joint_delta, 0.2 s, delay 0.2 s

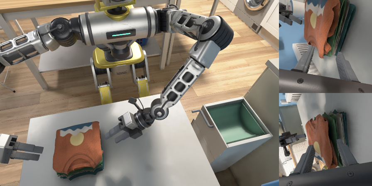R joints 55 77 -64 76 -37 77 -12, 439 -370 827, 16 82 -55, 2 -56 -83, 49. L joints 113 8 -140 97 61 19 129, 440 -105 824, 7 -84 -54, 2 54 -84, 49. Torso joints 283. Base. Camera 727 -79 1439, -60 15 -79, 24 97 1

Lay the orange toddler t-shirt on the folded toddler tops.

R562526518543408537574514 L633447435536462533634514 B500500500
